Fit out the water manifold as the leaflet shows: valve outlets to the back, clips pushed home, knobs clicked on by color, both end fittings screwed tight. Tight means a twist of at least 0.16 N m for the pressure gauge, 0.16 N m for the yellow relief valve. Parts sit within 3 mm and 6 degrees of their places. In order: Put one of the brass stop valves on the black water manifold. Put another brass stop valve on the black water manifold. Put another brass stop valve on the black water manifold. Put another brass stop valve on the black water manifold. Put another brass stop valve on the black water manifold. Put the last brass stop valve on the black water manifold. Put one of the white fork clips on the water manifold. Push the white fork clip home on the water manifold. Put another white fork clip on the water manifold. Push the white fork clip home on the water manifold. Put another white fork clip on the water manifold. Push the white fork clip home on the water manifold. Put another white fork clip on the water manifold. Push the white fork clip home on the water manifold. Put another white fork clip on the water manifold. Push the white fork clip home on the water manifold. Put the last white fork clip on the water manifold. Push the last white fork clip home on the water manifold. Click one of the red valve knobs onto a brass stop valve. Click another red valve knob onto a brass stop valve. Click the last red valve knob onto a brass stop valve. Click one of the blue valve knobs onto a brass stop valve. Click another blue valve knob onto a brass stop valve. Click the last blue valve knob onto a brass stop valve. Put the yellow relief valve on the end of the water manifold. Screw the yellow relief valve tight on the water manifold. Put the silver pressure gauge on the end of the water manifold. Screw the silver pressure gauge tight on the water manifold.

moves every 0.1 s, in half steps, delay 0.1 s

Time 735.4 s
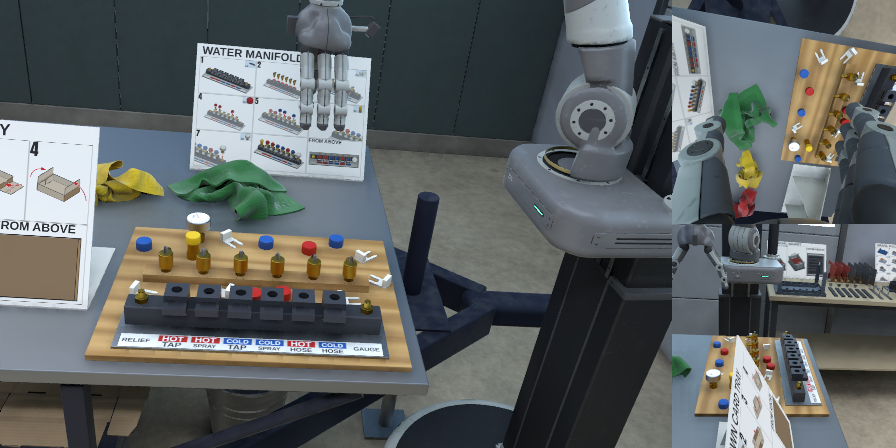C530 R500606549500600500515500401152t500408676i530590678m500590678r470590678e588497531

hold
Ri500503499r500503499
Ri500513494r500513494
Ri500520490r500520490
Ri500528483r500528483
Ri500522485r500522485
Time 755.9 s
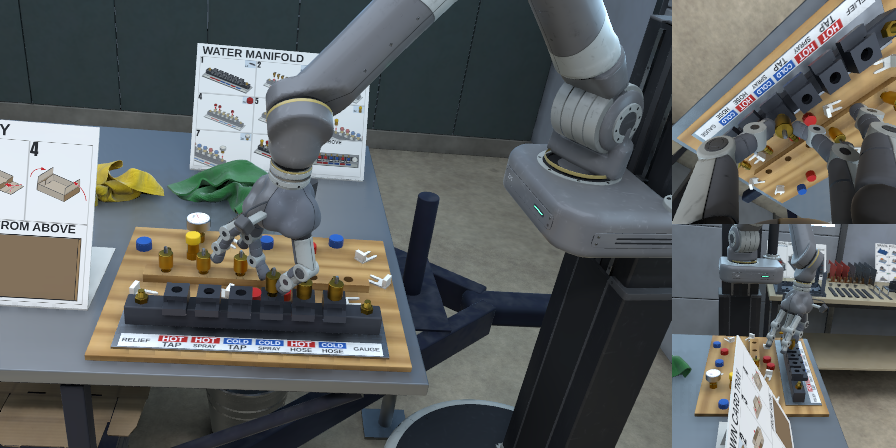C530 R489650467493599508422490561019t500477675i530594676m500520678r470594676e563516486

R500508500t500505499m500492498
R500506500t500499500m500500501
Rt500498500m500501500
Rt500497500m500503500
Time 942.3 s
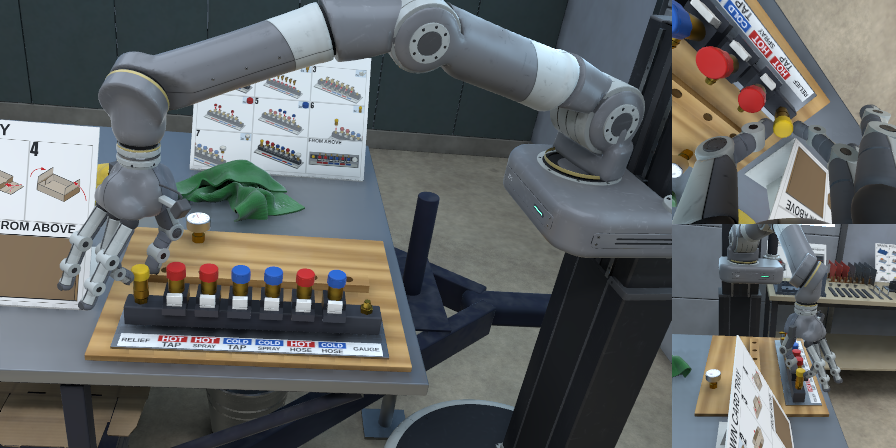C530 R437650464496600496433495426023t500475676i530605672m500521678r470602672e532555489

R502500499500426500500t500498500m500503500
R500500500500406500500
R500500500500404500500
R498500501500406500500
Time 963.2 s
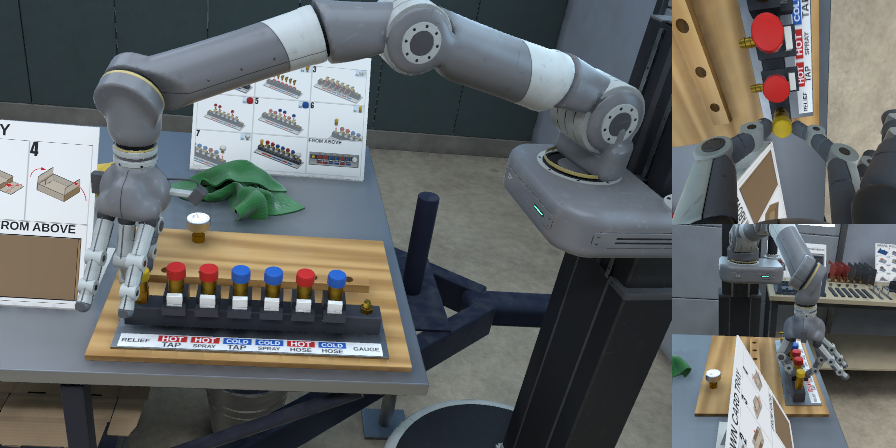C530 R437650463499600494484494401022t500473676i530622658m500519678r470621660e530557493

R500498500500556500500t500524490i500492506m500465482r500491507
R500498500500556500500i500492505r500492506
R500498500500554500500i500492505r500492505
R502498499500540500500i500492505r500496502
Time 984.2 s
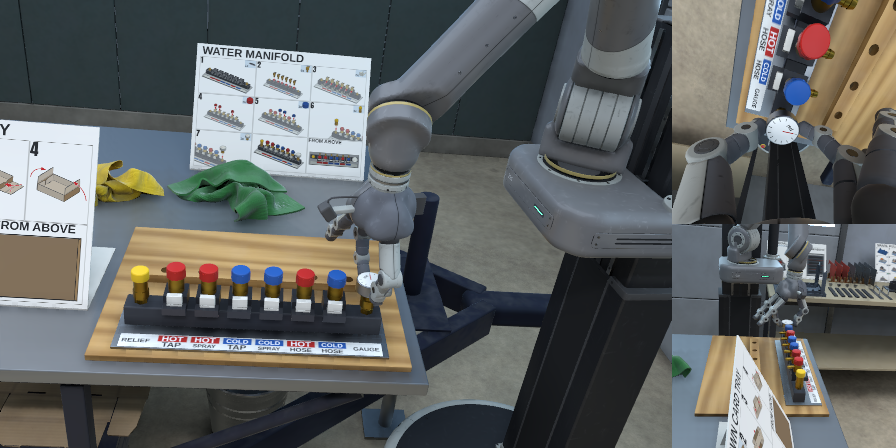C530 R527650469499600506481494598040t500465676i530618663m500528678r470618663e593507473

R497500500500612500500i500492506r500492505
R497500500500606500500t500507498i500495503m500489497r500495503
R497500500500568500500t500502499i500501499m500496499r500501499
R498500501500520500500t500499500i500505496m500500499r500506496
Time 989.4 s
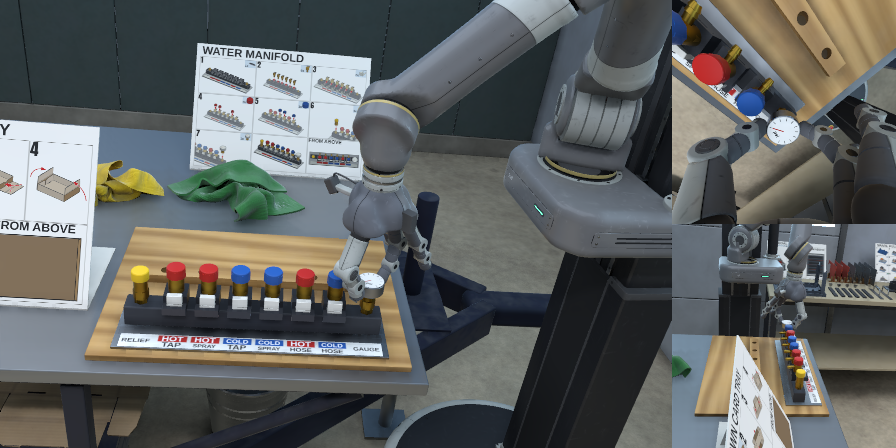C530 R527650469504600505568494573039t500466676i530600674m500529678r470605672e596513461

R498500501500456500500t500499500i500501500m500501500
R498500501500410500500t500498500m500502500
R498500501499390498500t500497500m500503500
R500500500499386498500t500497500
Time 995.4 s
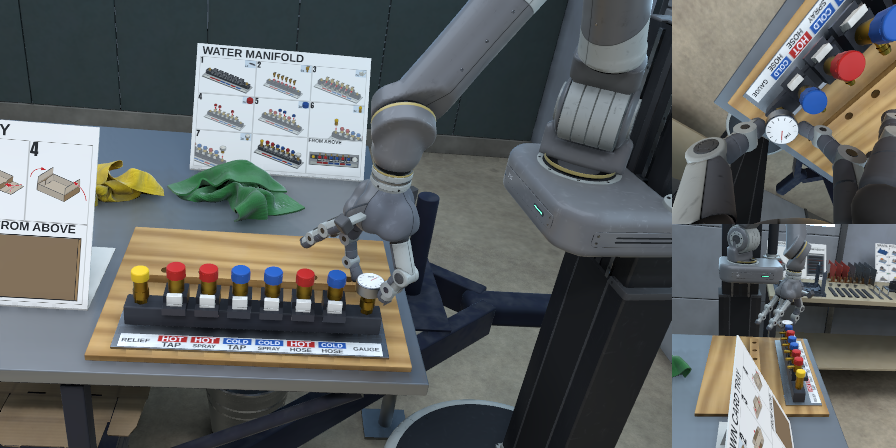C530 R527650469497600505441494580041t500464676i530623658m500528678r470623658e590505478

R497500500500612500500i500492506m500485496r500492506e517526451
R497500500501612502500i500492506r500492506
R497500500501612502500i500492505r500492506
R497500500500604500500i500492505r500492505
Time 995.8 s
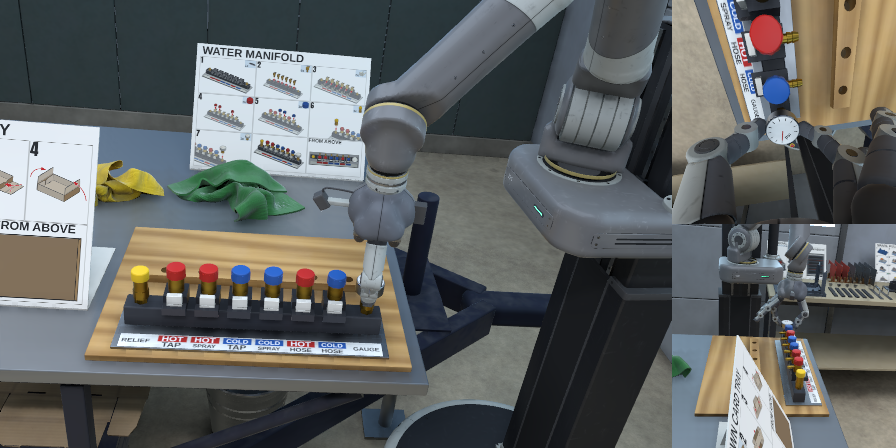C530 R527650469502600506524494597039t500465676i530614666m500528678r470614666e594510468

R496500501500564500500i500492505r500493504
R496500501500522500500i500492505r500496502
Ri500492505r500495503
Ri500494503r500494503
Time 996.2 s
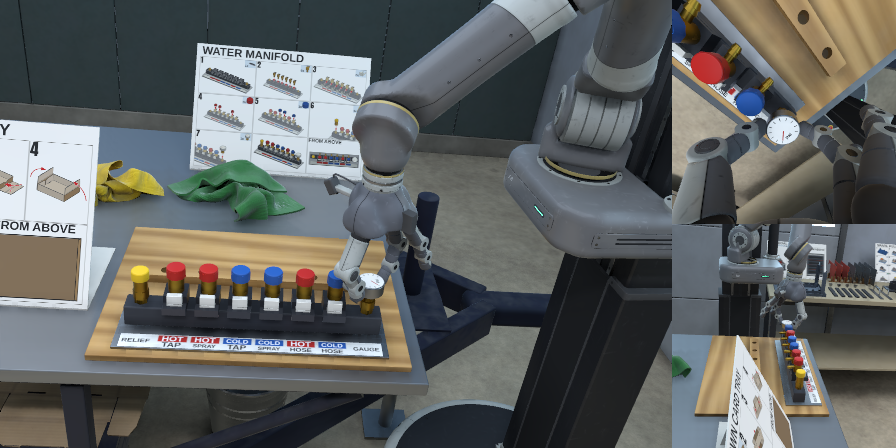C530 R527650469505600504568494573039t500466676i530604672m500529678r470605671e596514462

hold
R500500500500500500500
Ri500498501r500496502
hold
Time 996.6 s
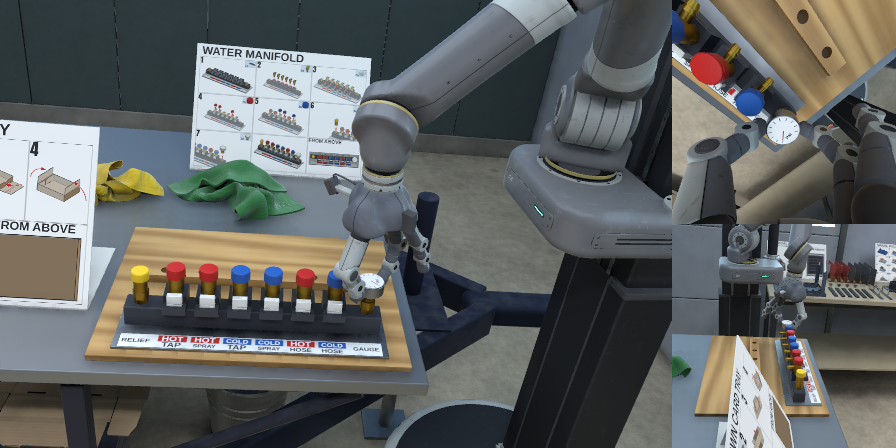C530 R527650469505600504568493573039t500466676i530598675m500528678r470599675e596514461

hold
R498500501500504500500t500508498i500499500m500486496
R496500501500498500500t500503500m500494499r500500499
R496500501500456503500t500499500i500501500m500501500r500501499
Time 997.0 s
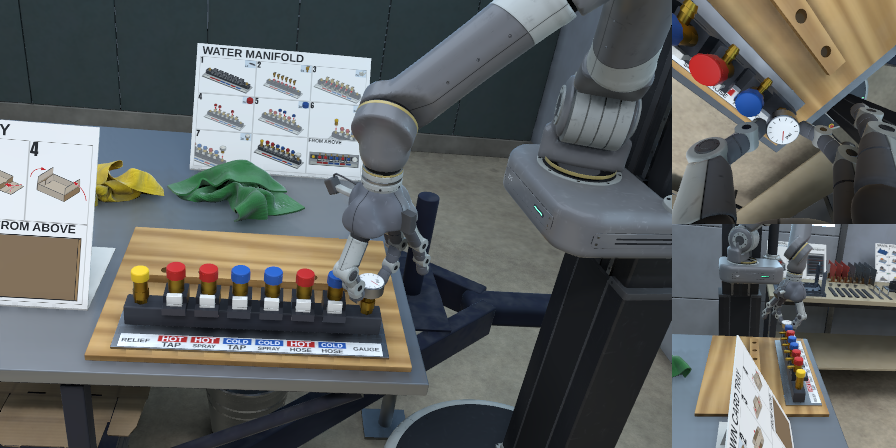C530 R527650469505600504569493572040t500466676i530596676m500529678r470596676e596514461

R497500502498410501500t500498500m500502500
R497500502500388500500t500496500i500501500m500502500
R498500501500386500500m500502500r500501500
R502498499500388500500
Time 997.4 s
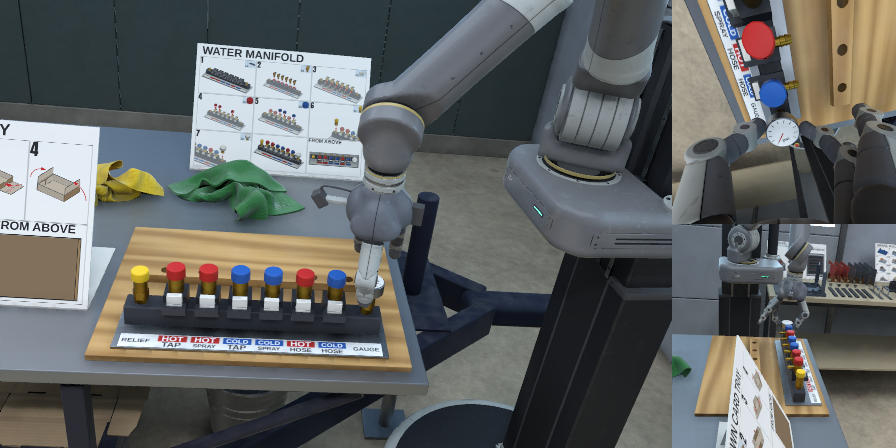C530 R526650469501600506509494599045t500463676i530597676m500531678r470597675e594510468

R502498499500388500500
R500500500500388500500t500501500i500512493m500503500r500512493
R501500502500394500500t500504500i500528481m500495500r500527482
R500498500500432500500t500505500
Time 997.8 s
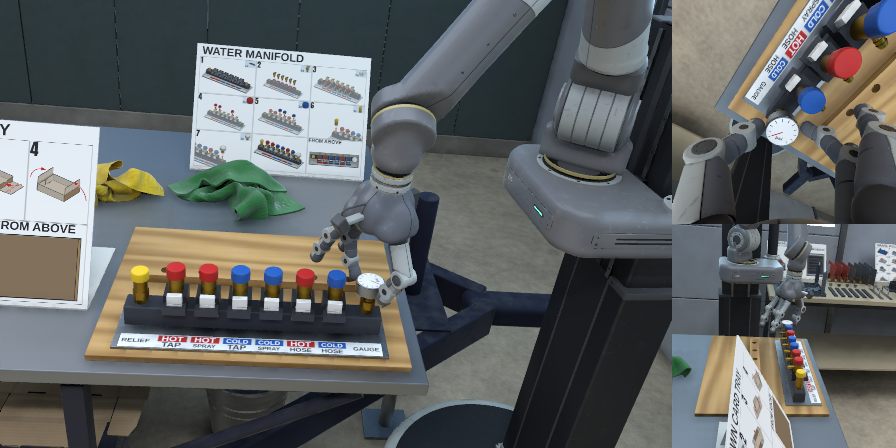C530 R527650469496600505430494571048t500462676i530603673m500533678r470604672e591505478

R500498500499472498500t500500501
Rt500499500m500494500
R500500500500508500500t500503499i500501499m500495498r500501499
R501500502500550500500t500508498i500497502m500490497r500497502
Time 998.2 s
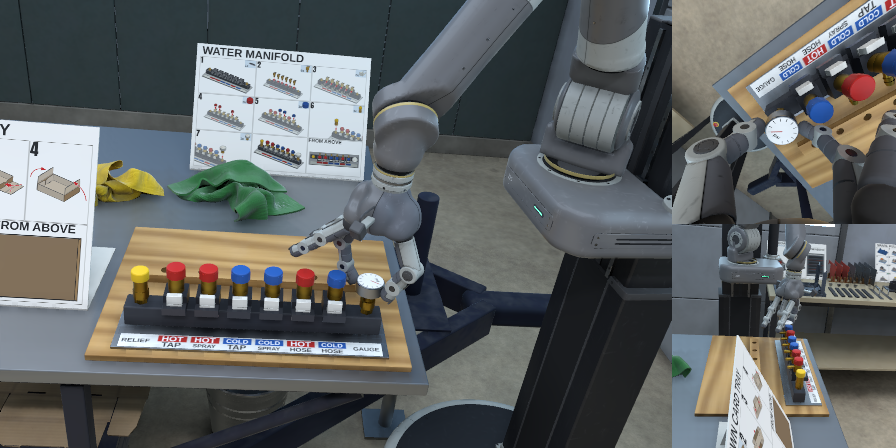C530 R526650469495600504416494554042t500463676i530624657m500528679r470624657e589503482

R501502502500592500500t500512497i500493506m500486495r500493506
R500502500500610500500i500493506r500493506
R500500500500614500500i500492506m500485496r500492506
R500500500500614500500t500511498i500492506r500492506
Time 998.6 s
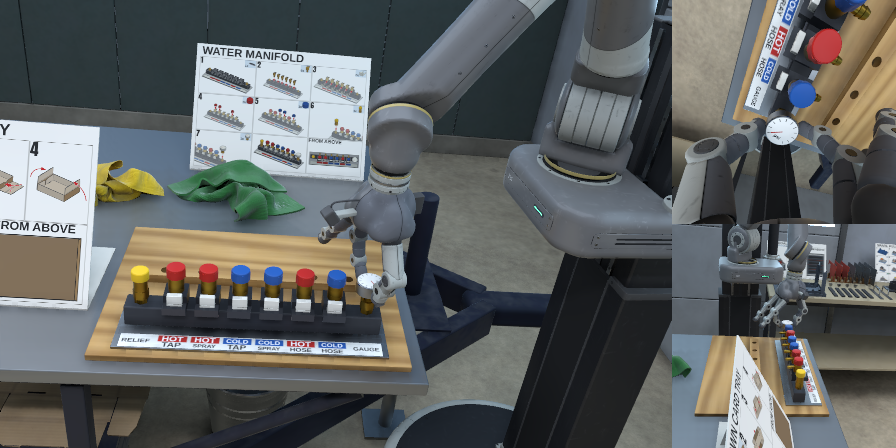C530 R527650469499600506470494595040t500465676i530618663m500528678r470618663e591506476

R499500498501612502500i500492506r500492506e519526447
R499500498501612502500i500492505r500492505
R499500498500604500500t500507498i500495503m500488496r500495503
R497500500500568500500t500502500i500501499m500495499r500501499
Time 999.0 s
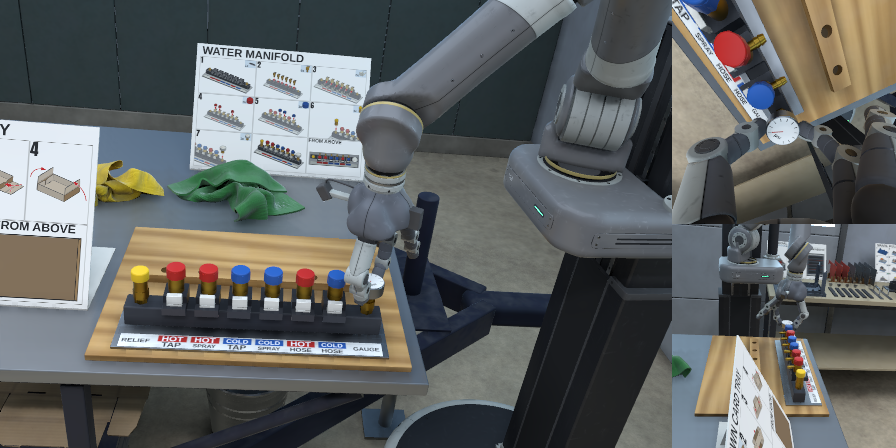C530 R527650469503600505553494584039t500466676i530608670m500528678r470608670e595511465

R497500500500520500500t500498500i500506496m500500499r500506496
R498500501500458500500t500497500m500501500
R498500501500408500500t500496500m500502500
R498500501500388500500t500496500
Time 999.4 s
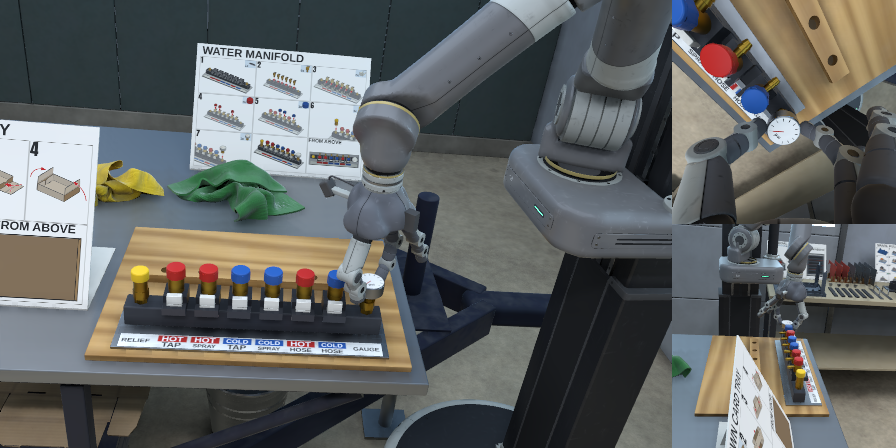C530 R527650469503600505551494586044t500464676i530612667m500531678r470612667e595513463

R500500500500386500500t500498500
R502500499500388500500t500501500i500504497m500503500r500504497
R500498500500388500500i500508494r500508494
R501498502499388498500i500509493r500509493
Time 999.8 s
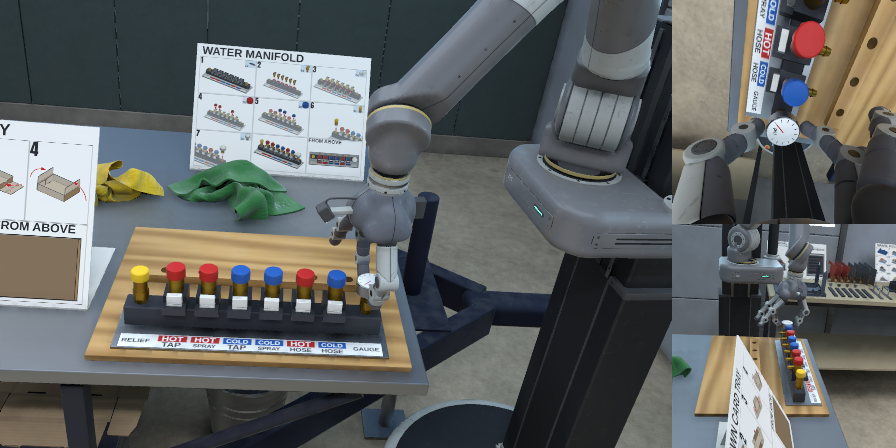C530 R527650469498600506466493594048t500462676i530614665m500533678r470614665e592507473

R501500502499396498500t500504500i500509493m500494500r500509493
R500500500498432501500t500505500m500494500
R500498500498472501500t500501500m500494500
Rm500494500
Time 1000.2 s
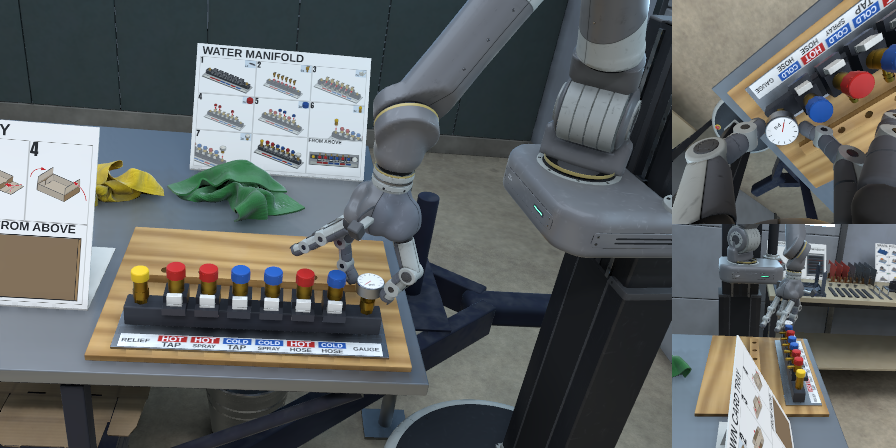C530 R527650469495600503417494555042t500464676i530624658m500530679r470624658e589503482

R498500501500508500500t500504499m500493498
R498500501500550500500t500508498i500497502m500489496r500496503
R500500500500592500500t500512497i500493506m500485495r500493506
R502500499502610499500i500491507m500486495r500493506
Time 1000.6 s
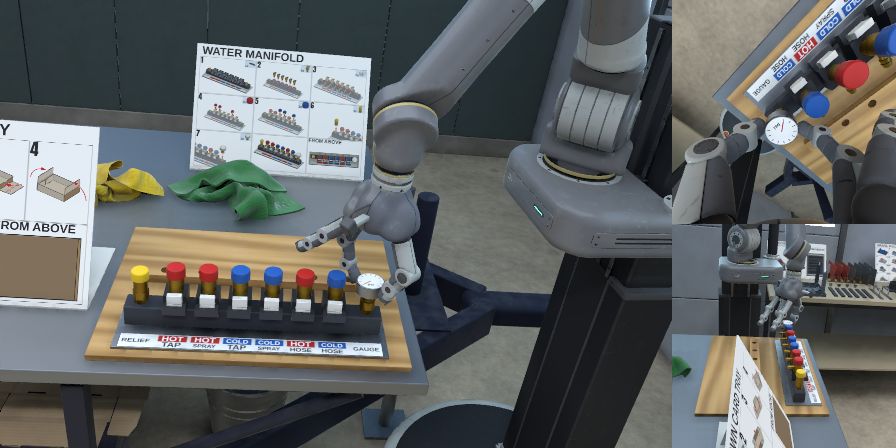C530 R527650469496600504433494574040t500464676i530620661m500528678r470622659e590504481

R500500500500612500500t500512497i500493506r500492506e517522448
R500500500500612500500i500494504m500485495r500492506
R500500500500612500500i500494504r500492506
R499500498500612500500r500492505
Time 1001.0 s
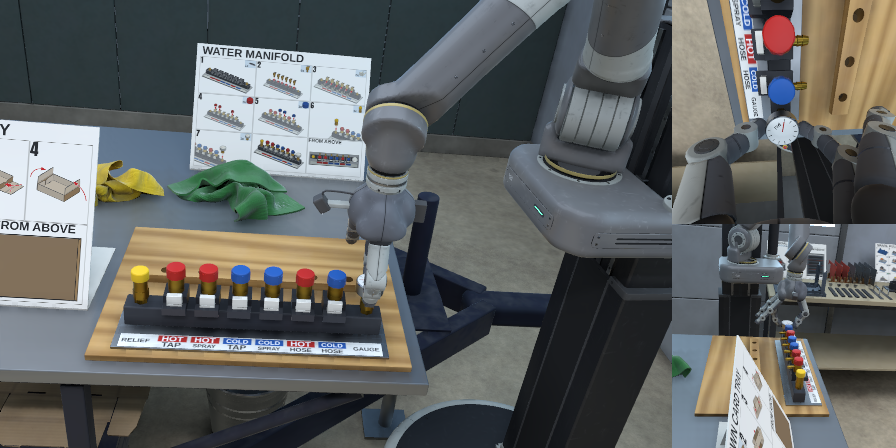C530 R527650469501600506513494599040t500465676i530610669m500528678r470613667e593508470

R499500498500604500500t500510498r500492505
R499500498500564500500
R497498500500522500500r500494503
R498498501
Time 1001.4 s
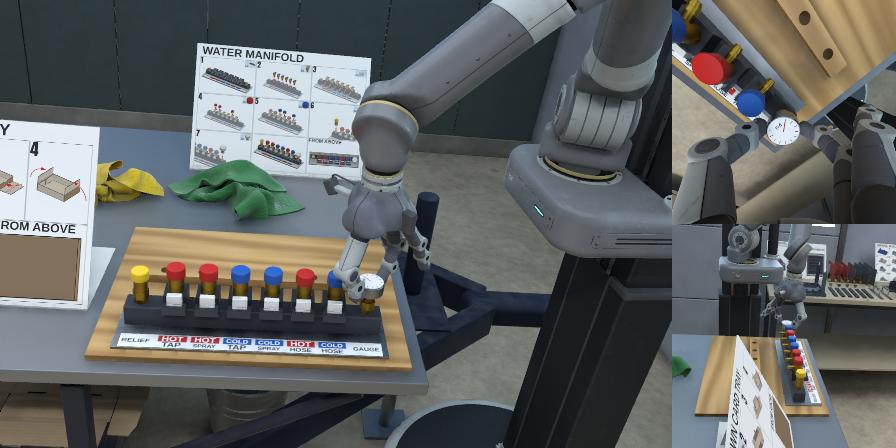C530 R527650469504600504568494573040t500466676i530603673m500529678r470605672e596513462

Rr500495502
Rt500507499i500504498m500487497
R498500501500502500500t500502499i500501499m500496499r500501500
Rt500499500i500499500m500501500r500503499
R500500500500476500500t500498500i500499501m500502500
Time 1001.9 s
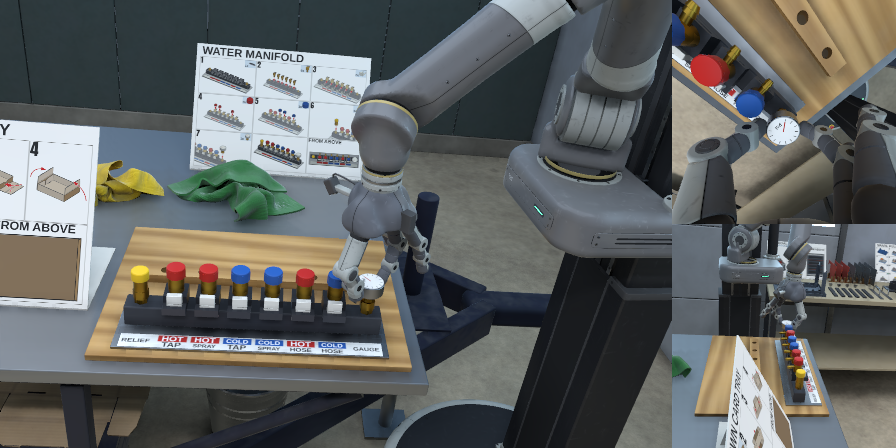C530 R527650469505600504569494572040t500466676i530605672m500529678r470599674e596514461

R500500500500448500500t500497500i500496502m500503500
R500500500500438500500t500497500
R500500500500440500500t500504500i500518487m500495499r500523483
R500500500500460500500i500524482
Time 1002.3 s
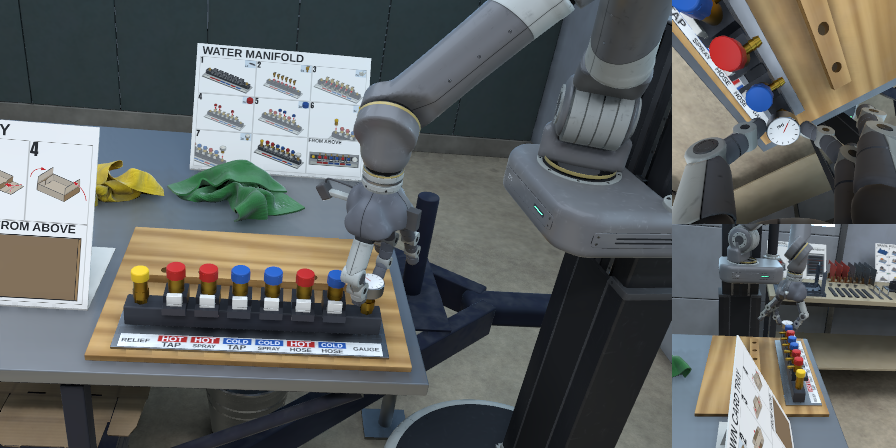C530 R527650469503600505544494590046t500463676i530600674m500533679r470602673e595511465

R501500502500480500500m500494500
Rt500503499i500509492m500495499r500507495
R500500500500504500500t500510497i500498502m500485495r500497503
R500500500500528500500t500517495i500494505m500475491r500493506
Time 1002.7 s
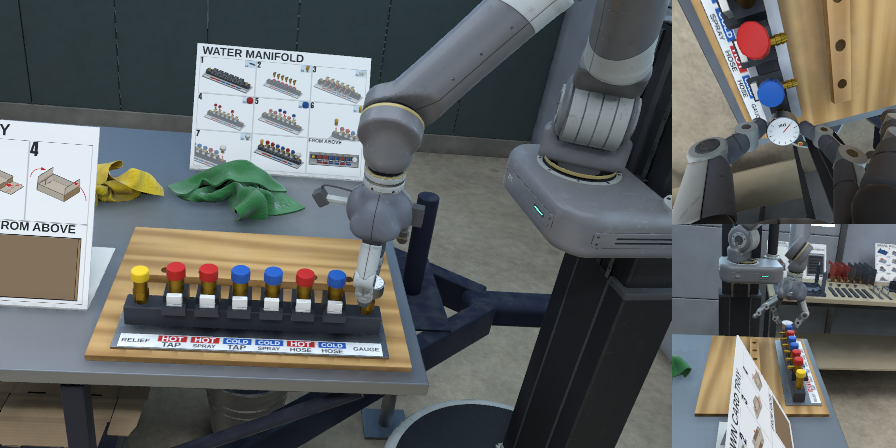C530 R527650469502600506525494597041t500465676i530623658m500530679r470624657e594510467

R500500500500552500500t500519494i500492506m500473489r500493506
R500498500500562500500i500492506m500472490r500492506
R500498500500558500500t500519495i500492506r500492506
R500498500500536500500i500492505r500492506
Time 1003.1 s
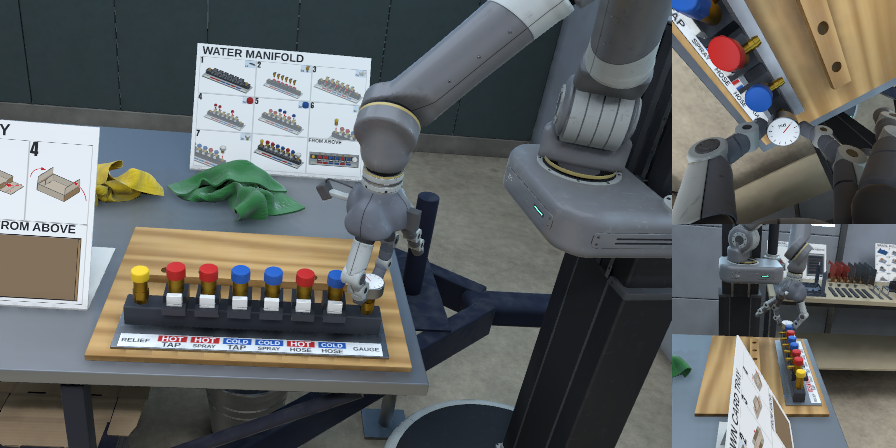C530 R527651469504600505555494583039t500467675i530616664m500529678r470617663e595512464

Ri500492505r500492505
R500498500500502500500i500492505r500492505
Ri500492505r500492504
Rt500514496i500495503m500478493r500495503
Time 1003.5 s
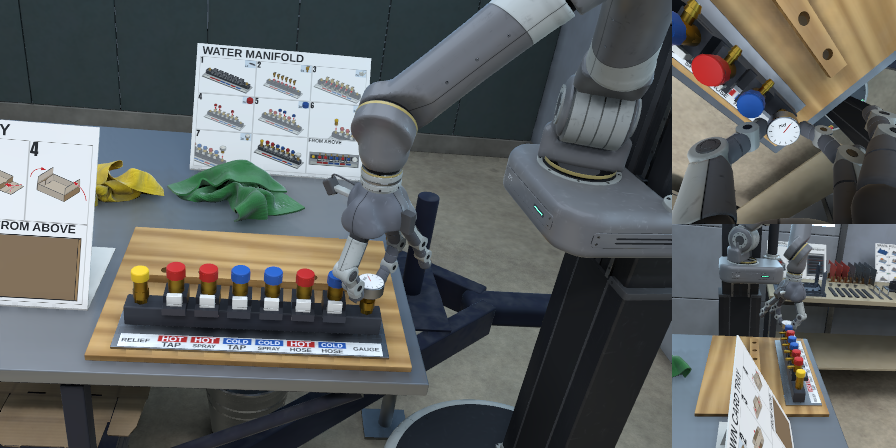C530 R527651469505600504568494573039t500467676i530606670m500529678r470607670e595513462

R500498500500504500500t500505499i500501499m500492498r500501499
R500498500500500500500t500499500i500505497m500501500r500505497
R500498500500464500500t500498500m500502500
R500498500500426500500t500497500m500503500
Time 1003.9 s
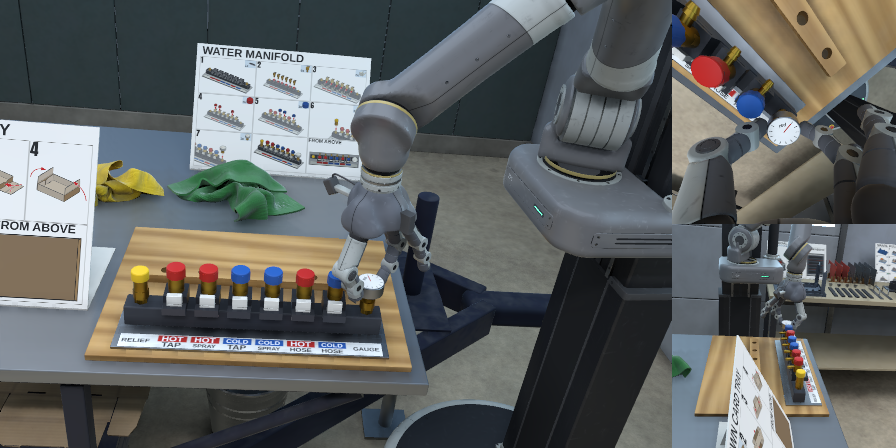C530 R527650469505600504568494573041t500466676i530604671m500530678r470605671e596513462

R501500502500408500500t500497500
R501500502500406500500t500497500
R500500500500406500500
R500500500500412500500t500505500i500518487m500495500r500518487
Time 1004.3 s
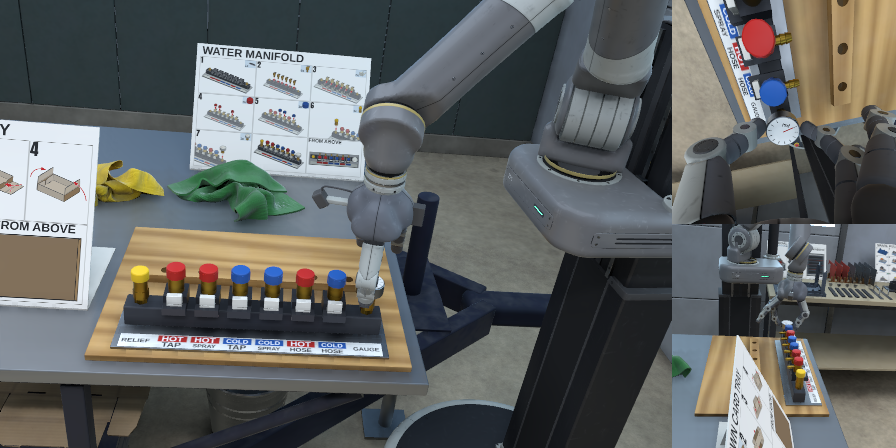C530 R527650469501600506511494599047t500463676i530606670m500533678r470607670e593509469

R500500500498444501500t500505500
R500498500498476501500t500505500m500495500
Rt500501500m500499500r500504496
R501500502500506500500t500505499i500499500m500493498r500499500
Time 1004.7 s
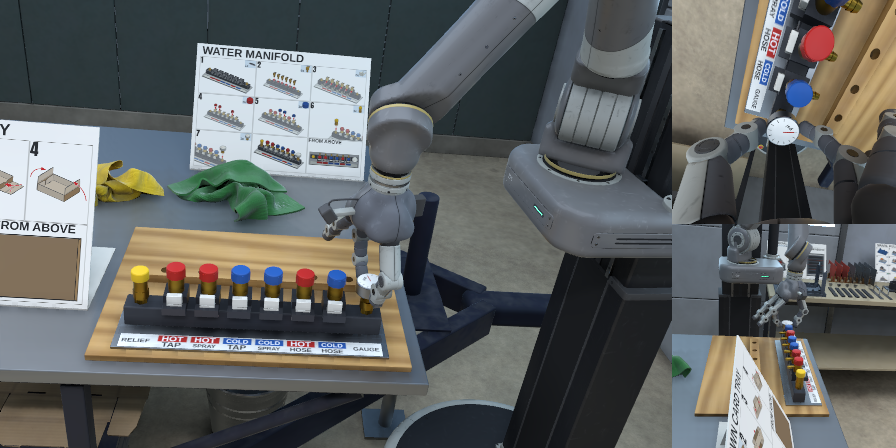C530 R527650469498600506466494594042t500465676i530623658m500530679r470624658e592506475

R501500502500542500500t500508498i500493506m500487496r500495504
R500500500502578499500t500511497i500492506m500484495r500492506
R500500500502592499500i500492506m500486496r500492506
R500500500500594500500t500511497i500492506m500485495r500492506
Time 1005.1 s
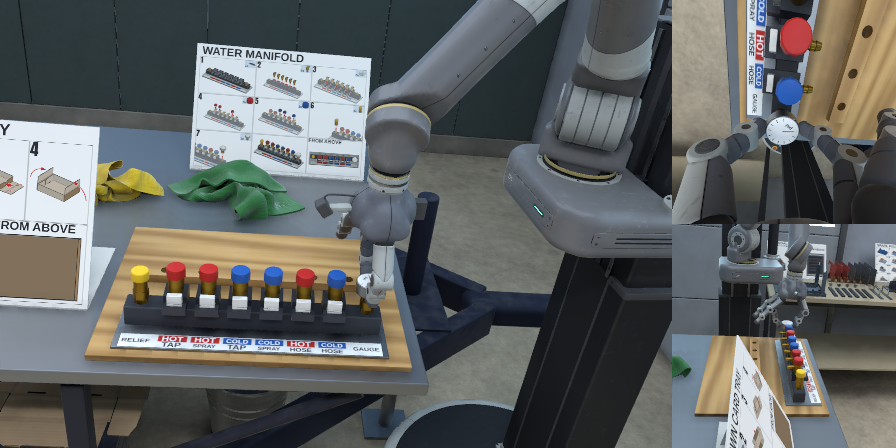C530 R527650469500600506496494600040t500465676i530619662m500528678r470620661e593508471

R500500500500594500500i500492505r500492505
R500500500500586500500i500492505r500492505
R499500498500552500500i500492505r500492505
R500498500500518500500i500492505r500493504
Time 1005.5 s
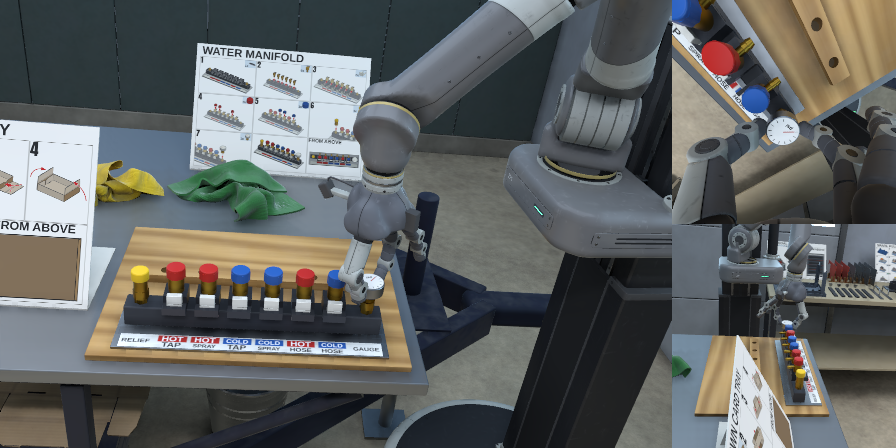C530 R527650469504600505562494578039t500466676i530609668m500529678r470610668e595513463

Ri500492505r500493504
Ri500491504r500493504
hold
Ri500495502r500494503
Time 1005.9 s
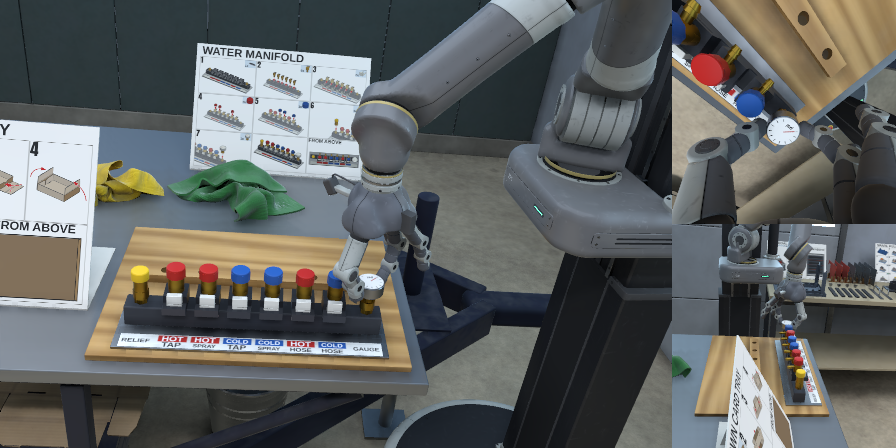C530 R527650469505600505568493573039t500466676i530599674m500529678r470602672e595513462

Rr500495503
hold
hold
R500498500500506500500t500505499m500492498r500499500
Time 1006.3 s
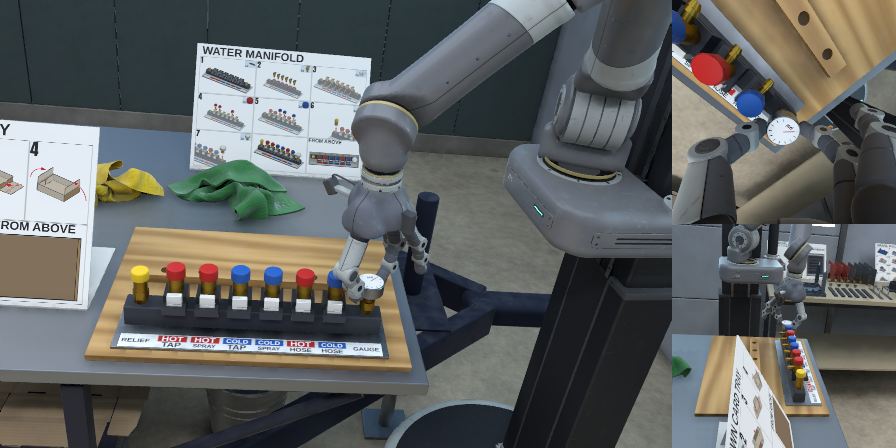C530 R527650469505600505567493574039t500466676i530595676m500529678r470596676e595513462

R500498500500504500500t500501500m500499500r500501499
R500498500500482500500t500498500m500501500r500502499
R500498500498456501500t500497500m500502500
R500498500498444501500t500497500m500503500
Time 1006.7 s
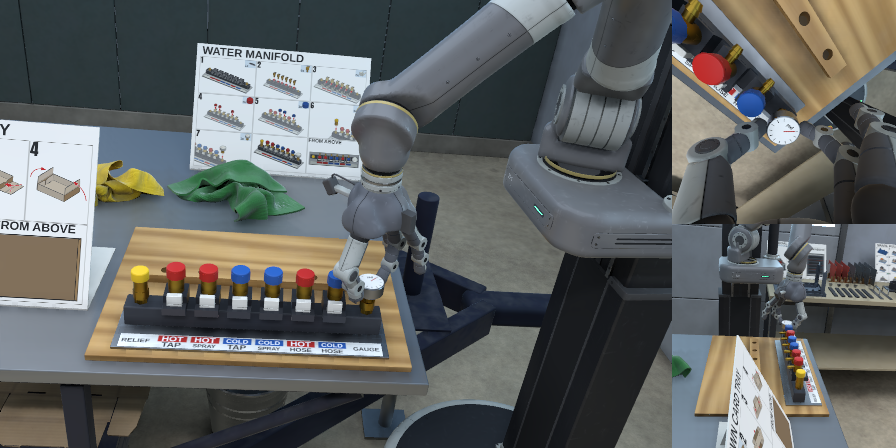C530 R527650469504600505564493576042t500465676i530594676m500531678r470596676e595513463

R498500501500444500500t500503500i500530481m500495499r500528482
R498500501500462500500t500511497i500525485m500483495r500523486
R500500500500482500500t500518495i500512493m500473491r500510494
Rt500519495i500492505m500472490r500495503
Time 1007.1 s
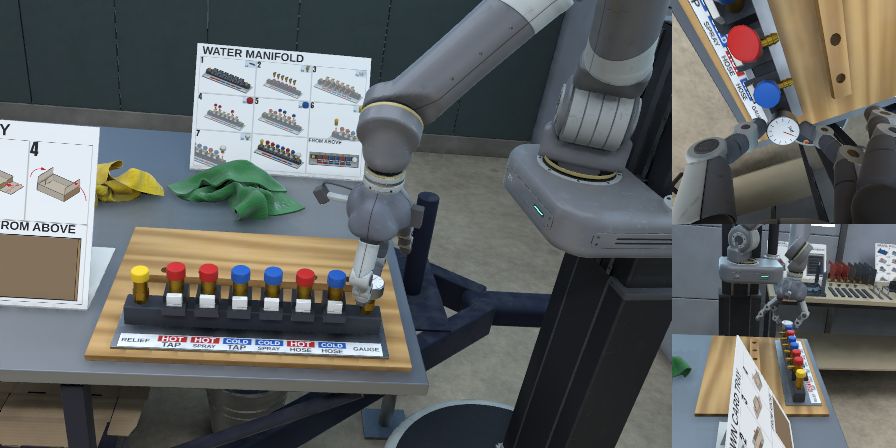C530 R527650469502600506531494595041t500465676i530615665m500530678r470616664e594510467

R500498500500502500500t500519495i500492505r500492506
R500498500500524500500i500492505r500492505
R500498500500548500500i500492505m500472490r500492505
R500498500500558500500i500492504r500492505
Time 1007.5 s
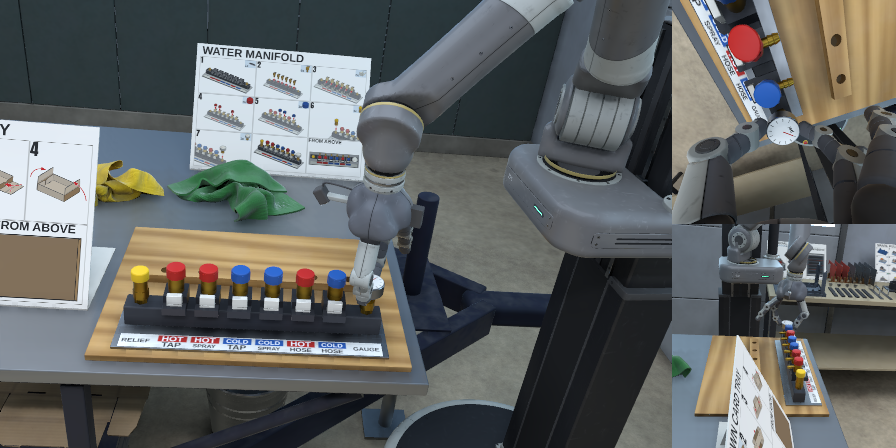C530 R527650469502600505536494593038t500467675i530609669m500529678r470610668e594510467

R500498500500556500500i500492504r500492504
R500498500500534500500i500493504r500493503
R500500500500512500500
Ri500496502r500495502
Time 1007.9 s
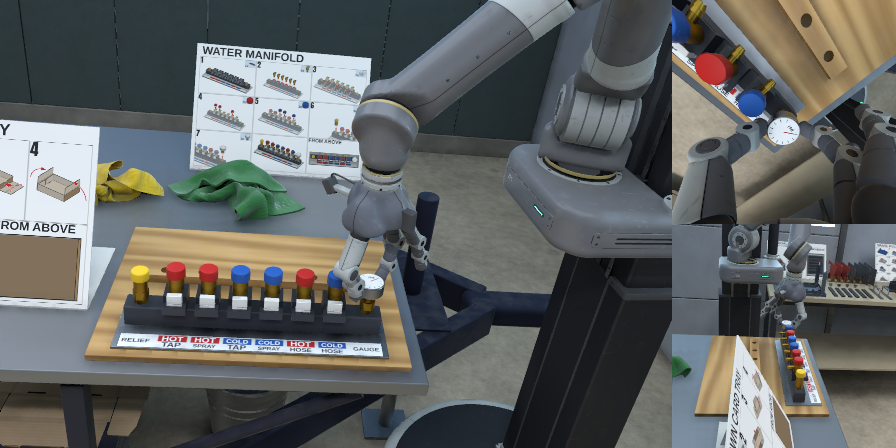C530 R527650469504600504566494575038t500467676i530599674m500529678r470600674e595513463

hold
Rt500513496m500478493r500498501
R503500498504502502500t500504499i500501500m500492498r500501500
R503500498507502505500t500499500i500502499m500501500r500502499
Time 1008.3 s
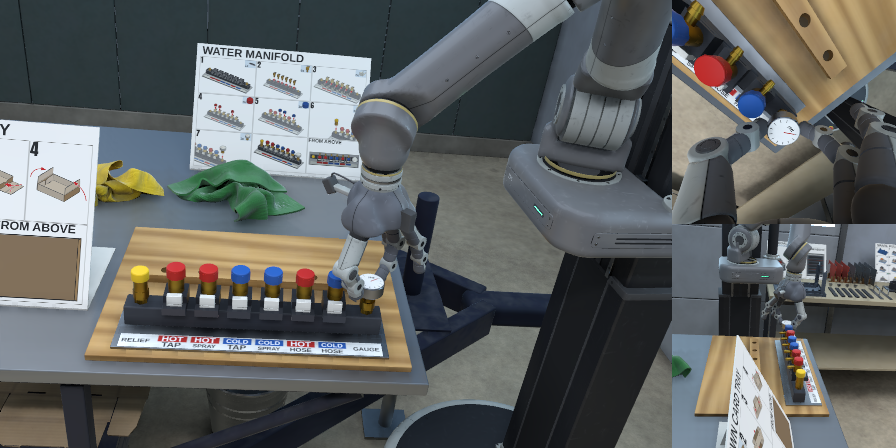C530 R527650469504600504567494574038t500467675i530595676m500529678r470596676e595513463

R503500498504500505500t500498500m500502500r500502499
R502498499t500497500m500503500
R501486502t500496500m500503500
R501468502
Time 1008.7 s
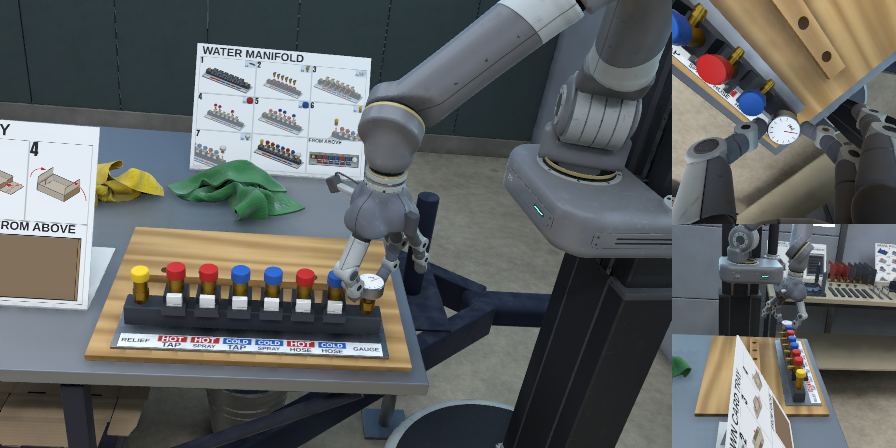C530 R527650469501600507568494573044t500465676i530597675m500532678r470598675e598513461

R497436502500492500500t500499500i500510495m500503500r500510495
R487410506500482500500i500519489r500518489
R470406514500458500500i500520488r500519488
R454416519499432498500t500499500i500517488r500515489
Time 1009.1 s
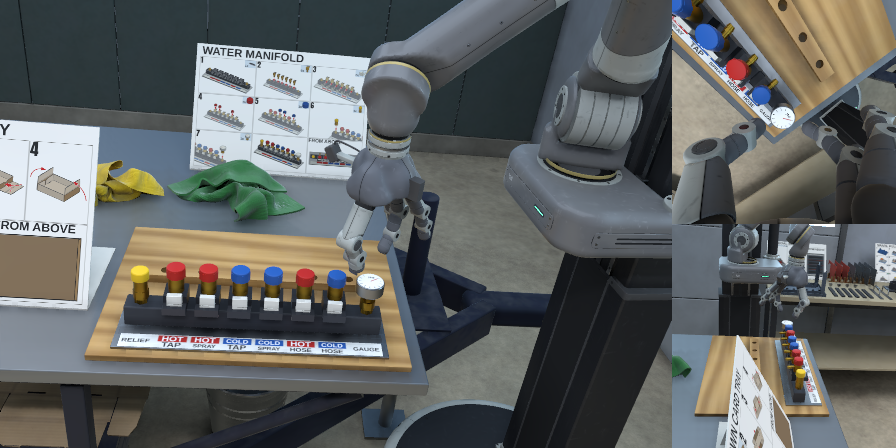C530 R525634470500600506559495580049t500463676i530610668m500535678r470610668e603507469

R443444525499416498500i500510492r500510492
R438472529499410498500i500506495r500507495
R438488529499412498500r500504497
R439496526497414500500i500502498r500502498
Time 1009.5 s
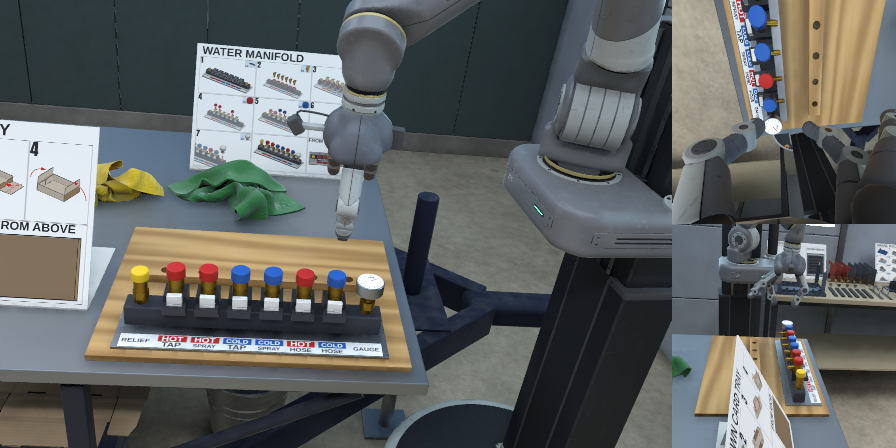C530 R513624475498600504499496600050t500462676i530623658m500536678r470624658e598501481

R440498525497414500500
R442500526499414498500i500501499
R442500526499416498500e450514512
R443500525499416498500e452516513
